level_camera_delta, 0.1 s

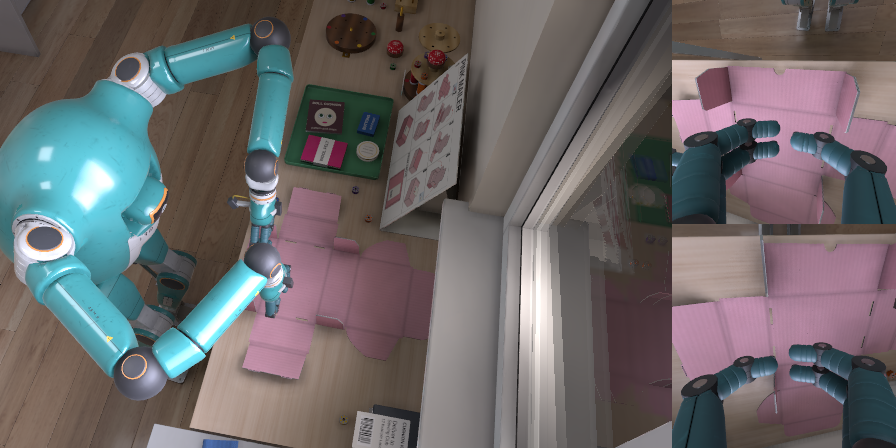R -87 1308 586, 8 99 14, 19 -15 97, 10, tips 0 -15 128, 12 13 130, -12 13 130. L -126 1312 729, -1 97 -26, 20 25 95, 10, tips 0 15 128, 12 -12 130, -12 -12 130. Base. Camera 2234, 3 86 51, 100 -3 0

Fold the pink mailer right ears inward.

R539496467483502495498t500502501i500499500m500499500 L468499470499500495498t500499501i500500501m500500501 B500500500
